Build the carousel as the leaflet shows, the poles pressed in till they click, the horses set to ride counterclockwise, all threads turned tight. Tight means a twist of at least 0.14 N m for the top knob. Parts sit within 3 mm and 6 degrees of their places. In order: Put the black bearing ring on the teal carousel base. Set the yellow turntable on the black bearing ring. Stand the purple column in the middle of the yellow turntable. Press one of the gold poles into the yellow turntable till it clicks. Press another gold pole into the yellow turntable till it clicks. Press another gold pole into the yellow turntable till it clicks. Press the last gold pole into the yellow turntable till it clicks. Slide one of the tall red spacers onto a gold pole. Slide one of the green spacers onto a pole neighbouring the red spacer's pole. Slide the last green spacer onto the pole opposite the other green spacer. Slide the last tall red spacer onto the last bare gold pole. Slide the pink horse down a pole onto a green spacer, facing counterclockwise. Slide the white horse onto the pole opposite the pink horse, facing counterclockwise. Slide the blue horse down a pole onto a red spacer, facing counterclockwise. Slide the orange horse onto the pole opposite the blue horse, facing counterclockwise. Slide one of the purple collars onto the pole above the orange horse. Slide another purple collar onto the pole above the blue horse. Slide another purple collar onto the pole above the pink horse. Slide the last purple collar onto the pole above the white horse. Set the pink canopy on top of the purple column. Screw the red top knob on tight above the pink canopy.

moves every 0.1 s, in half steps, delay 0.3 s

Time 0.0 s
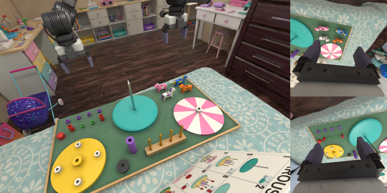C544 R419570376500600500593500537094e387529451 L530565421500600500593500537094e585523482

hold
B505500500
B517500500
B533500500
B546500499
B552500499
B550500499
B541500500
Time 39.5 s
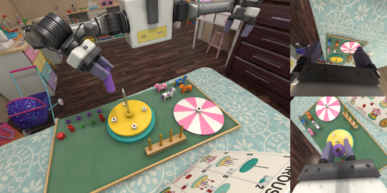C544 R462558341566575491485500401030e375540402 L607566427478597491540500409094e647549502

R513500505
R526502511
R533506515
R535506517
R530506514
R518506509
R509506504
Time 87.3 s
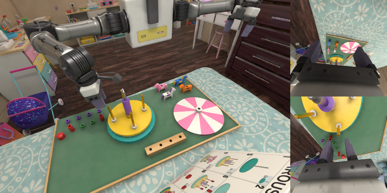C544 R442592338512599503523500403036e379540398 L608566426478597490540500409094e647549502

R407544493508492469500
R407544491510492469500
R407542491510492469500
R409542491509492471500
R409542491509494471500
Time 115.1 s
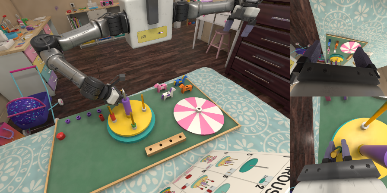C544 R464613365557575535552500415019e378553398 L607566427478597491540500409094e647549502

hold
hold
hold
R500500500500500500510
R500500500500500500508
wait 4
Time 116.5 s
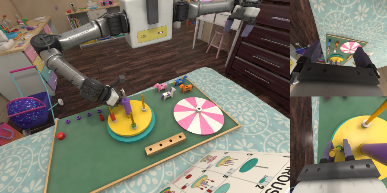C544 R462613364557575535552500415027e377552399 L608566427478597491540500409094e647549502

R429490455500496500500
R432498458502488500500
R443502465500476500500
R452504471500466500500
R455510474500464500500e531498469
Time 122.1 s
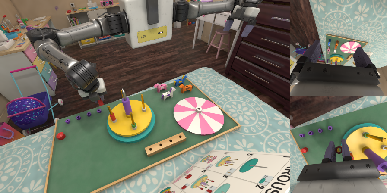C544 R437596355487593534593500537019e383543394 L607566427478597491540500409094e647549502

R513470499497462497500
R513470499497464497500
R515470498499464498500e510482494
R517472498498462500500
R519472497498462500500
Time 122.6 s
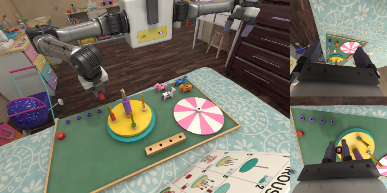C544 R440587355480595523574500567019e384540393 L607566427478597491540500409094e647549502

R523476498500464500500
R525478498502464500500
R527480499501462502500
R529482499501462502500e524482486
R533486498501464504500e528470487
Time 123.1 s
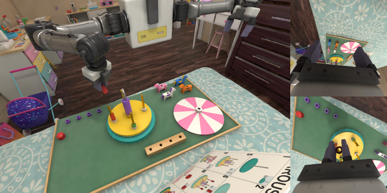C544 R445580354474596514547500588019e388537390 L607566427478597491540500409094e647549502

R533492498501464504500e530468487
R535494499500462506500e533472486
R535496499500464506500e535472486
R535500499500464508500e536474487
R535500499499464510500e535482486
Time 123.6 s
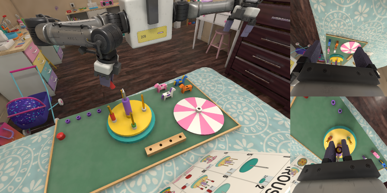C544 R454576354467594505513500599019e396530387 L607566426478597491540500409094e647549502

R535500499498464510500e537488485
R537500499498464510500e536486487
R537502499497464512500e540474490
R535502501497464512500e543468492
R535504501495466513500
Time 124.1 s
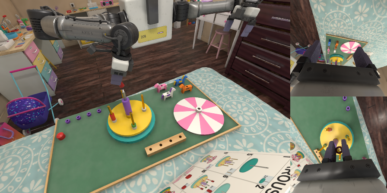C544 R463576354460591491479500598019e406525383 L607566426478597491540500409094e647549502

R535504501493466513500
R535506501493466513500
R537506501491466512500
R537506501489466512500
R536508503489468512500
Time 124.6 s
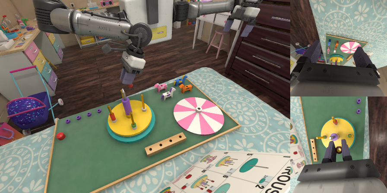C544 R473577354455585473448500585019e417520380 L607566427478597491540500409094e647549502

R538512504489472512500
R538516504491476510500
R531518502494484507500
R518520501e522500495
R508516500498498500500
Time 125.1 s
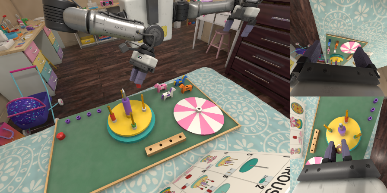C544 R482579354456577453427500568019e425519378 L607566427478597491540500409094e647549502

R502508500
hold
R500502500
hold
R500502500
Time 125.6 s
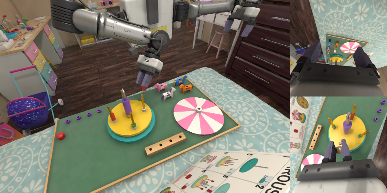C544 R487583354458574448422500562019e430519377 L607566426478597491540500409094e647549502

hold
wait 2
R497500495
R492502490
R489504485
R487504484
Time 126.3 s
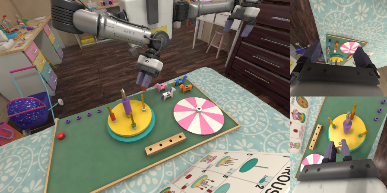C544 R487584354458574448422500562019e430520377 L607566427478597491540500409094e647549502

R491504487
R494506492
R497506497
R498506500
R500506500
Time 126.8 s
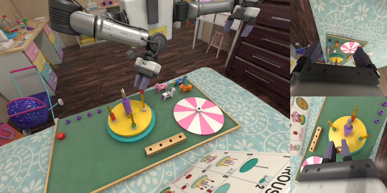C544 R485585351458574448422500563019e428521377 L607566426478597491540500409094e647549502

R500508500
R500510500
R500512500
R500512500
R500516500
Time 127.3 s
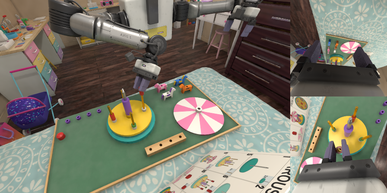C544 R484587351458574448422500563019e428522376 L607566427478597491540500409094e647549502

R500528500
R502540500
R502554500
R500564500
R498562500
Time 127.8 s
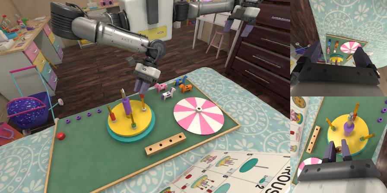C544 R484592351458574448422500563019e429526375 L607566426478597491540500409094e647549502

R500550500e514524493
R500536500
R500524500
R500512500
R500504500
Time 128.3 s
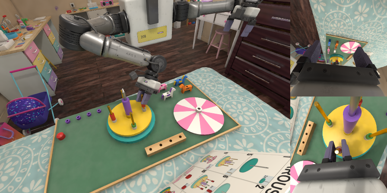C544 R484607351458574448422500563019e432534373 L607566427478597491540500409094e647549502

R500502500
hold
hold
R500500500502500500510
R500500500502500500507
hold
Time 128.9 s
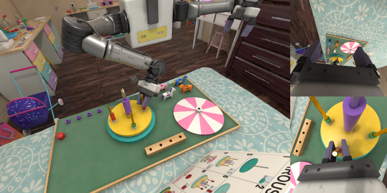C544 R484610351458574448422500562019e433535373 L607566426478597491540500409094e647549502

hold
hold
hold
R506496508500500500507
R517488523
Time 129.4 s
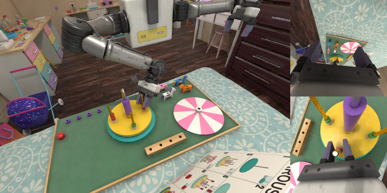C544 R484610351458574448422499562026e433535373 L607566427478597491540500409094e647549502

R534480544500502498514
R549478566503510497500
R558486581505518495500
R558498589508524494500e569510497
R557506593509526490500e572508502
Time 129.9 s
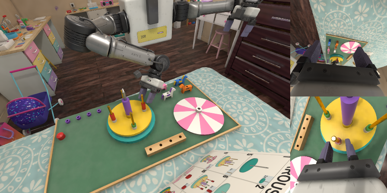C544 R491606360457575450424500565040e439534372 L607566426478597491540500409094e647549502

R556510595509528490500e580494508
R556510595509528490500e578498510
R558508595509528490500e568512507
R553510590509526490500e563522510
R548512580506524491500
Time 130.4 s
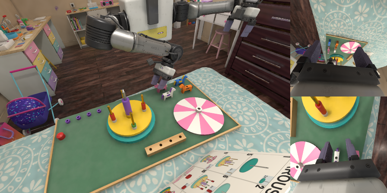C544 R505607382454581464439500580040e455535373 L607566427478597491540500409094e647549502

R537512559504516493500
R524514537503508497500
R512514519
R504510507
R501506502
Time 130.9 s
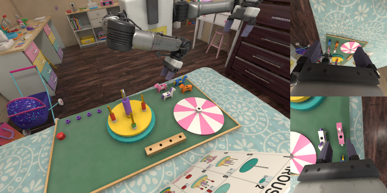C544 R517610403455586478456500590040e471539375 L608566427478597491540500409094e647549502

R500504500
hold
R500502500
hold
hold
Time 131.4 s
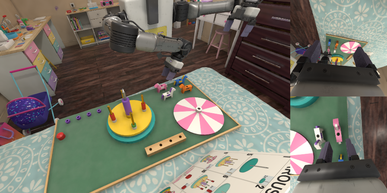C544 R519612404455586479457500590040e474541376 L607566427478597491540500409094e647549502

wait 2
R489512493
R476526488500500498500
R469534486
R472538487
R484544492
R495546497500500500489
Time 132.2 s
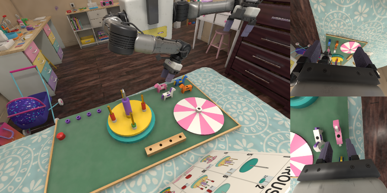C544 R515616403455587479457500590040e470544374 L608566427478597491540500409094e647549502

R499536498
R500522500500500500469
R500510500
hold
hold
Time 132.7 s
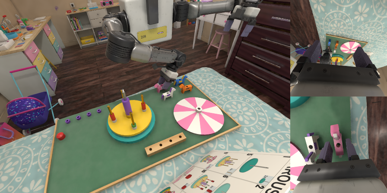C544 R512626401455587479457500590032e469550374 L608566427478597491540500409094e647549502

R496484499
R491464496
R471454484
R450450471498502500500e437452488
R431448464e420450490
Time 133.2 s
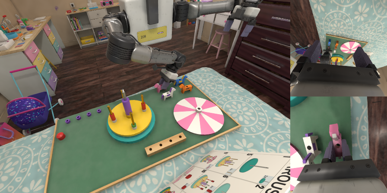C544 R512626401455587479457500590020e469550374 L608566427478597491540500409094e647549502

R424446460500504500500e408452495
R422446459
R424446460500504502500
R424446460500504502500
R424446460500504502500
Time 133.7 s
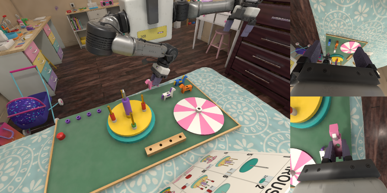C544 R496610392456587479459500591020e445536372 L607566426478597490540500409094e647549502

R424446460
R424448460500504500500
R433456464e413478532
R445466472
R464480480
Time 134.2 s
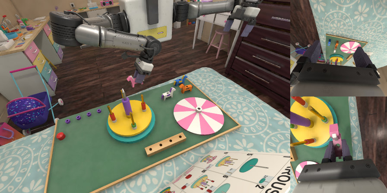C544 R475596381455587481461500592020e417528378 L607566426478597490540500409094e647549502

R477494486
R489502493
R497504497
R500504500
R500504500
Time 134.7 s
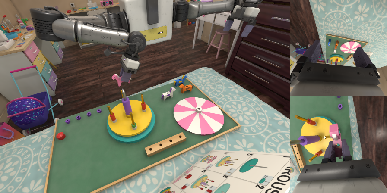C544 R463590376455587481462500593020e406526382 L607566427478597490540500409094e647549502

hold
hold
hold
hold
hold
